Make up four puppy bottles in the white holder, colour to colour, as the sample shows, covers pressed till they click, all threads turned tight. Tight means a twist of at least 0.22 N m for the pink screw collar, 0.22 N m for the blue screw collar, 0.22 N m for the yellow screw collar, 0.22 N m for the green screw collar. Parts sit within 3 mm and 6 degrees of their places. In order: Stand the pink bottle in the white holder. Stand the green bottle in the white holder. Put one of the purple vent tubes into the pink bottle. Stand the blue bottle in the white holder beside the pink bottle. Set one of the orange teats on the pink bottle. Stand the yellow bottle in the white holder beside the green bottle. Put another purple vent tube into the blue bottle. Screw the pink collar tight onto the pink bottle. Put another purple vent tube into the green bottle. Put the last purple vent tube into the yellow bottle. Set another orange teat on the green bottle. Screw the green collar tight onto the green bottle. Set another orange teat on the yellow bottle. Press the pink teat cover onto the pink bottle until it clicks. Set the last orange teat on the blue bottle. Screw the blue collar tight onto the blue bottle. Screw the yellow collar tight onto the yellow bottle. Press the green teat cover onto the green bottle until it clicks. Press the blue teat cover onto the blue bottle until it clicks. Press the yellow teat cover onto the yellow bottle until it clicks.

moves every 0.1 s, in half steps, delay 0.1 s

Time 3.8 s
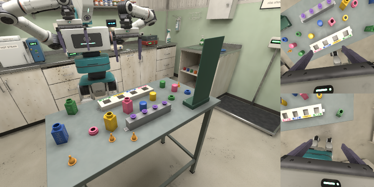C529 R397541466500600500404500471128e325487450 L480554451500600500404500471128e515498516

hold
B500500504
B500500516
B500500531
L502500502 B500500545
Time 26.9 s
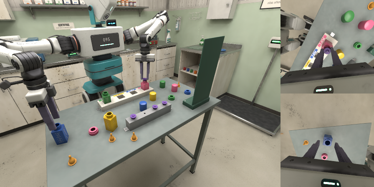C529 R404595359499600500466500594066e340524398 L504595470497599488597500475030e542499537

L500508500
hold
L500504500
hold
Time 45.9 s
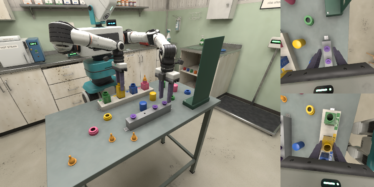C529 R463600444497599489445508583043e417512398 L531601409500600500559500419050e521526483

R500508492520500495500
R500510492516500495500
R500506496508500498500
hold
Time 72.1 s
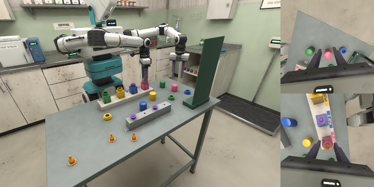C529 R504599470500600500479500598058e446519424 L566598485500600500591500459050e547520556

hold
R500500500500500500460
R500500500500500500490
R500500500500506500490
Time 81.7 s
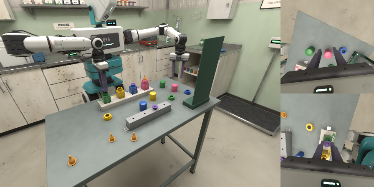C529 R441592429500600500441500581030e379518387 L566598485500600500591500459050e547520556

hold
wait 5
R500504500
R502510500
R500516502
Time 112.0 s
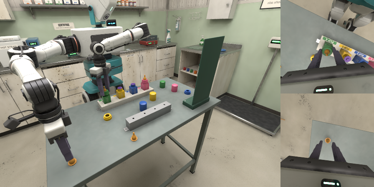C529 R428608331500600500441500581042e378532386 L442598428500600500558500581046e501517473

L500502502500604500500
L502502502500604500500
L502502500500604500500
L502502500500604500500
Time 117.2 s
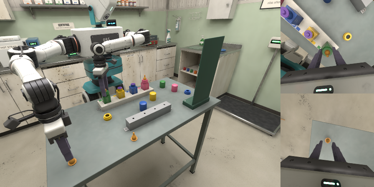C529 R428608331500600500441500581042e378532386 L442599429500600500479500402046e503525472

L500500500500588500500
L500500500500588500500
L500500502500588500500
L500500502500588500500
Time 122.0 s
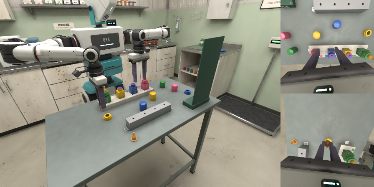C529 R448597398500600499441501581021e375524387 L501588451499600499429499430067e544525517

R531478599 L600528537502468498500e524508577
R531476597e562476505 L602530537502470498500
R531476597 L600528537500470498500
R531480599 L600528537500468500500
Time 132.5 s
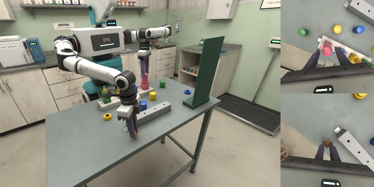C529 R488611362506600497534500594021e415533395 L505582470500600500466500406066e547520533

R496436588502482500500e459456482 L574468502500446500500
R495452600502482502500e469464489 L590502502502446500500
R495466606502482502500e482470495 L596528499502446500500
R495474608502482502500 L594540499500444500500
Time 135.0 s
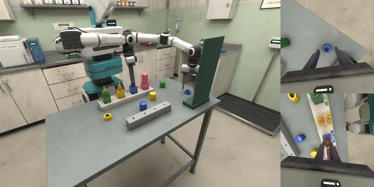C529 R483592456507600501479500598021e425518402 L583614463500600500596499471066e547535529

R500508500 L496536502
R500512500 L500530500
L500520500
R498504500
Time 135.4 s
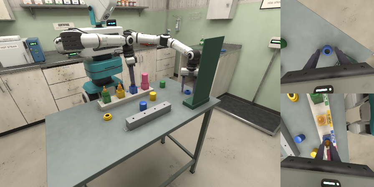C529 R483594456507600501479500598021e425519402 L583621464500600500596500471066e547538528

hold
R500502500
R502500500500500500522 L500500500500500500460
R500500500 L500500500500500500460
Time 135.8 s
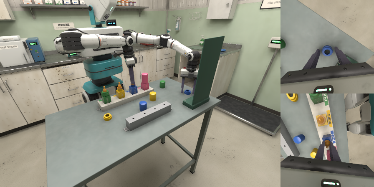C529 R483594456507600501479500598021e425519402 L583621464500600500596500471066e547538528

L500500500500500500460
hold
L500500500500500502460
L500500500500500502490
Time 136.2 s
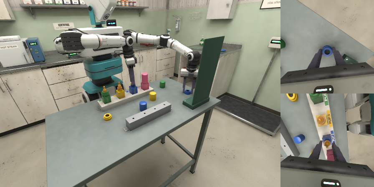C529 R483594456507600501479500598043e425519402 L583621464500600500596500471046e547538528

L500500500500500500490
L500500500500500498490
hold
hold
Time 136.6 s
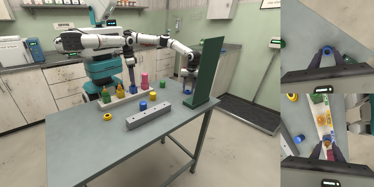C529 R483594456507600501479500598043e425519402 L583621464500600500596500471046e547538528

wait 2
R500468500500490500500 L490470500
R498436496498478500524 L476442499500498500500
R489418481496454500500 L452428500500484500500
R476420461496432502500 L428432504502468502500
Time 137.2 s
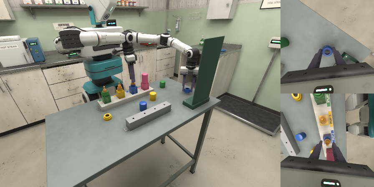C529 R482585455507600501467501594043e423514402 L579613463501600499596499473046e548533533

R463450436494422502500 L414438502502456502500
R452486416494420502500 L408442501500448502500
R448516410496418502500 L406446501500444502500
R448534412496418502500 L404448501500442502500
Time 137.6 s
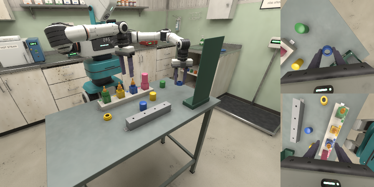C529 R474577440505600501421504561067e408516393 L561599464501600499600499507046e549528539

R450546414494418502500 L404450499502442502500
R450550416494418502500 L406450497502444502500
R452552418496418504500e431528483 L404450495500444502500
R452554420496418504500 L404448493500444502500e495470478
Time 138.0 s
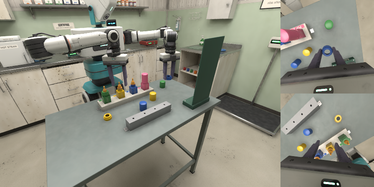C529 R463587422504600501400503504067e392524387 L540588463501600500588499548046e548523538

R454556422496418502500 L406450493500442502500e493464472
R456562424496418502500 L405452491500442502500
R458570428498420502500 L401456491500444502500
R465574440498422502500 L399460489502444502500
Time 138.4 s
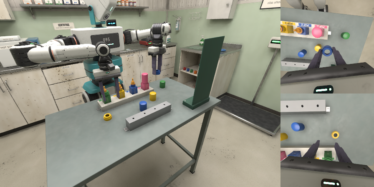C529 R453600405501600501416501445067e378531386 L519578461501600500560500580046e546515530

R476568459498434502500 L399470487502442502500
R489554479498452500500 L397480485500442502500
R496530492498474500500 L399504485500444502500
L407530485500444500500e469482435
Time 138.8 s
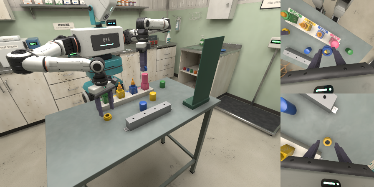C529 R449613397500600501447500415067e375536387 L497572458500600500521500598046e541509516

L431562487500442500500e477500449
L458584492498446502500e488520465
L480580497498462502500
L494560500498480502500
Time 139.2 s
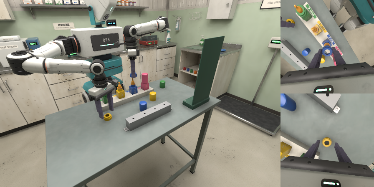C529 R449613397500600500448500415067e375536387 L484586456500600501482500598046e537511507

L500534500
L502514500500498500500
L500504500
hold
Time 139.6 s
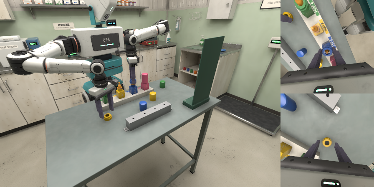C529 R449613397500600500448500415067e375536387 L483593456500600500476500597046e538514507

hold
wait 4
L500504500
L498508498500504500500
L498512500500516500500
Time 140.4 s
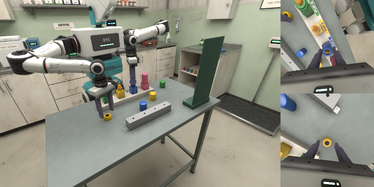C529 R449613397500600500448500415067e375536387 L483594456500600500477500597046e538514507

L500514500500530500500
L500512500500536500500
L500510500500534500500
L500506500500520500500
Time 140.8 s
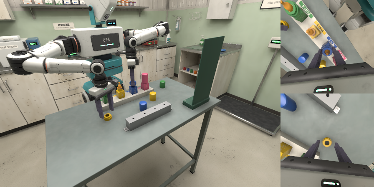C529 R449613397500600500448500415067e375536387 L483596456500600500501500600046e538516506

hold
hold
L500502500
L500504500500508500500
L500502500500546500500
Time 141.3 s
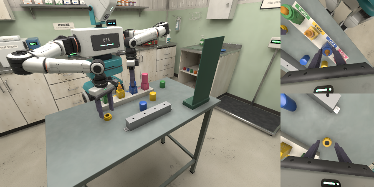C529 R449613397500600500448500415067e375536387 L483597456500600500504500600046e538517506

L500502500500588500500
L500502500500606500500
L500502500500608500500e502508500
L500502500500610500500
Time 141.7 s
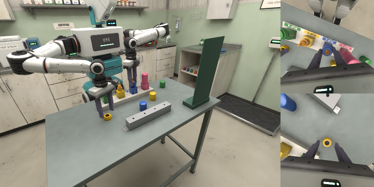C529 R449613397500600500448500415067e375536387 L483597456500600500563500578046e538519506

L500502500500610502500
L500502500500610502500
L500502498500610500500e500506498
L500502498500610500500
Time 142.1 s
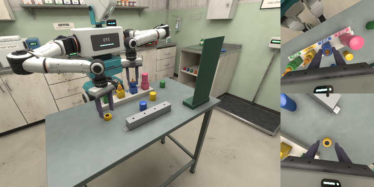C529 R449613397500600500448500415067e375536387 L483597456500600500600500506046e538521506

L500502500500610502500
L500502500500610502500
L500502500500610502500e500504500
L498502500500610500500
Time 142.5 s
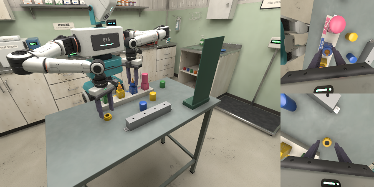C529 R449613397500600500448500415067e375536387 L483597456500600500572500431046e539522506

L498502500500608500500
L498502500500610502500
L500502500500610502500
L500502500500610500500e500502500
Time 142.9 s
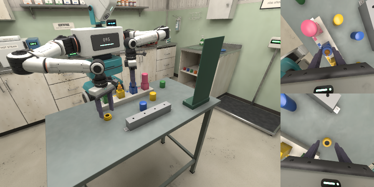C529 R449613397500600500448500415067e375536387 L483597456500600500498500400046e539524506

L498502500500610500500
L498502500502610500500
L500502500502610500500
L500502500500610502500
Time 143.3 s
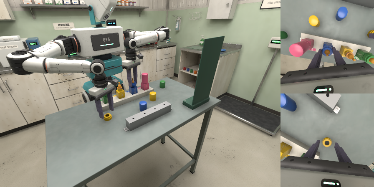C529 R449613397500600500448500415067e375536387 L483598456500600500426500433046e539525506

L500502500500608502500
L500502500500608500500e500500500
L500502500500610500500
L500502500500610500500
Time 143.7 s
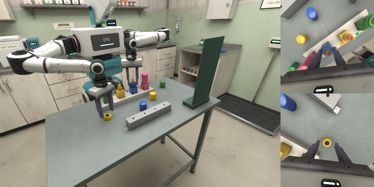C529 R449613397500600500448500415067e375536387 L483598456500600500400500509046e539525506

L500502500500602500512
L500502500500564500500
L500502500500524500500
hold
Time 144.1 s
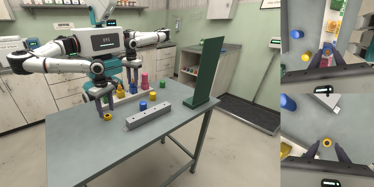C529 R449613397500600500448500415067e375536387 L483598456500600500422500563046e539526506

hold
hold
L500500500500492500500
L500500500500456500500
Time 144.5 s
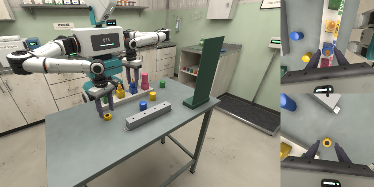C529 R449613397500600500448500415067e375536387 L483598456500600500422500563058e539527506

L500500500500418500500e496490496
L500500500500400500500
L500500500500396500500
L500500500500396500500
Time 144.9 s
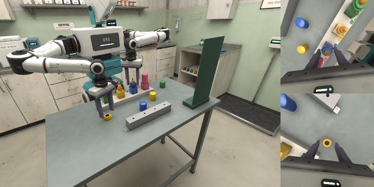C529 R449613397500600500448500415067e375536387 L483598456500600500400500508058e539525506

L500500500500396500500
L500498500500396500500
L500498500500396500500e500490502
L500500500500396500500
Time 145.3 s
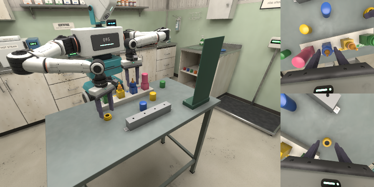C529 R449613397500600500448500415067e375536387 L483598456500600500424500435058e539524506

L500500500500396500500
L500500500500396500500
L500500500500396500500
L500500500500398500500
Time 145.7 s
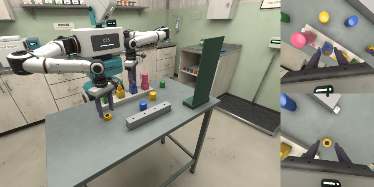C529 R449613397500600500448500415067e375536387 L483598456500600500492500400058e539524506

L500500500500398500500e498490498
L500500500500396500500
L500500500500396500500
L500502500500396500500
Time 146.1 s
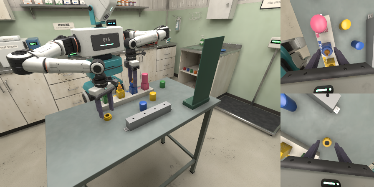C529 R449613397500600500448500415067e375536387 L483598456500600500564500423058e539522506

L500500500500396500500
L500500500500396500500e498490500
L500500500500396500500
L500500500500396500500
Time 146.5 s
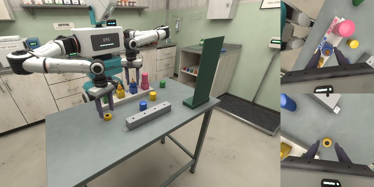C529 R449613397500600500448500415067e375536387 L483598456500600500600500501058e539521506

L500500500500396500500
L500500500500396500500
L500500500500398498500e498488498
L500500500500398498500
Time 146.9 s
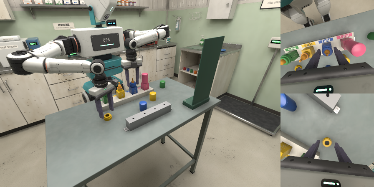C529 R449613397500600500448500415067e375536387 L483598456500600500577500564058e538520506

L498500500500396500500
L500500500500396500500
L500500500500396500500e498490500
L500500500500396500500
